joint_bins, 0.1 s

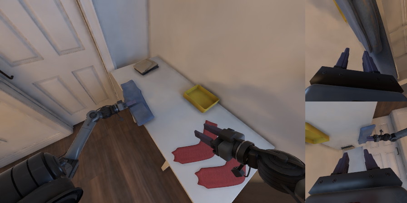R joints 87 49 -78 121 -44 3 92, 476 -4 267, 24 78 -57, -95 30 0, 46. L joints -16 23 36 98 -48 10 75, 491 471 52, 95 -29 -11, 11 63 -77, 42. Torso joints 377. Base. Head 40 52. Camera 218 48 674, 47 40 -79, 64 -77 0

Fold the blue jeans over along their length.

128 128 128 128 128 128 128 125 127 133 129 126 129 131 118 118 128 128 128 128 128 128
